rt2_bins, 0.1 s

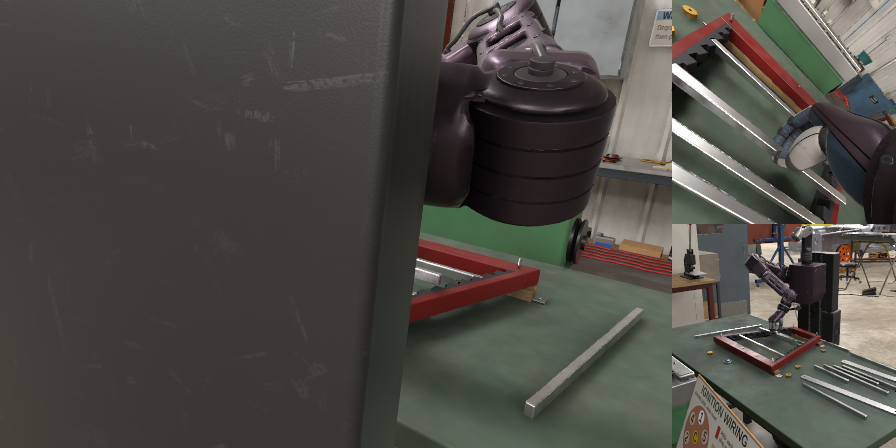R 443 69 81, 0 -1 -100, 96 -27 0, 7, tips 12 29 104, 20 49 105, 5 49 105, -9 35 47, -18 35 43. Base. Camera -290 -157 335, 90 34 -27, 37 -93 7

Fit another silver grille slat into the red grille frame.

0 127 129 125 128 128 128 255 128 128 128 128 129 129 128 128 128 128 128 128 128 128 128 128 128 128
